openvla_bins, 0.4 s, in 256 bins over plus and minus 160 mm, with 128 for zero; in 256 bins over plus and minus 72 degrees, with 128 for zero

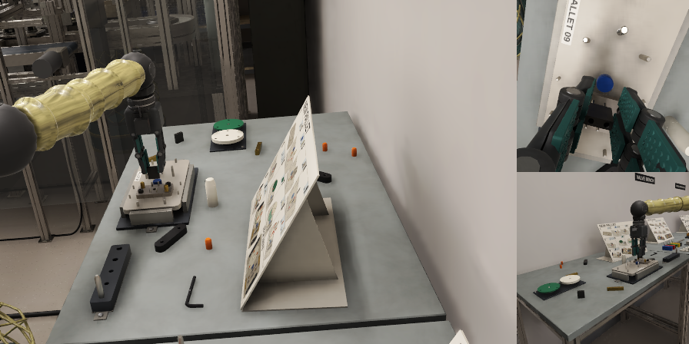R -259 -23 1444, 9 90 43, 100 -9 -3, 27. Base. Camera 672, -8 -90 -42

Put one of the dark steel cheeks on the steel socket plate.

129 134 130 127 127 128 1 128 128 128
